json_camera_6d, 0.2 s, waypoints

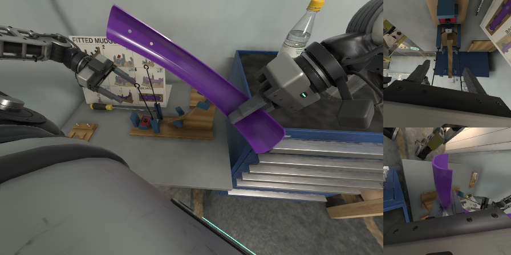R 99 -19 285, -60 48 64, -77 -15 -62, 19. L -232 -133 484, 79 48 38, 29 -84 46, 80. Base. Head 31 53. Camera 1262, 0 -60 -80
{"right": {"position": [0.099, -0.019, 0.285], "rotation": [0.200, 0.867, -0.456, -0.772, -0.147, -0.618], "gripper": 0.019}, "left": {"position": [-0.232, -0.133, 0.484], "rotation": [-0.537, 0.254, 0.804, 0.289, -0.840, 0.458], "gripper": 0.080}, "base": [0.000, 0.000, 0.000], "head": [0.549, 0.922]}

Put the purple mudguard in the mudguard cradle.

{"right": {"position": [0.109, -0.032, 0.258], "rotation": [0.087, 0.809, -0.582, -0.724, -0.350, -0.594], "gripper": 0.000}, "left": {"position": [-0.230, -0.140, 0.467], "rotation": [-0.580, 0.119, 0.806, 0.395, -0.824, 0.407], "gripper": 0.080}, "base": [0.000, 0.000, 0.000], "head": [0.549, 0.922]}
